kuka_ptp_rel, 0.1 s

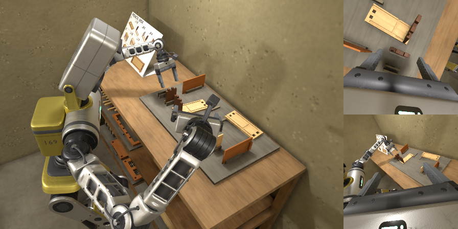R joints 95 60 -39 82 -46 91 -23, 418 -253 482, 21 90 -37, 96 -27 -11, 110. L joints 49 74 -32 93 -81 89 -42, 454 390 153, 24 -38 -89, -84 -55 1, 91. Torso joints 366. Base. Camera 221 -852 1014, 15 74 -65, 99 -16 5

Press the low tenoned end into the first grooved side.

L: PTP_REL {A1 0.46, A2 -0.53, A3 -0.02, A4 -1.70, A5 0.30, A6 1.39, A7 -3.74}
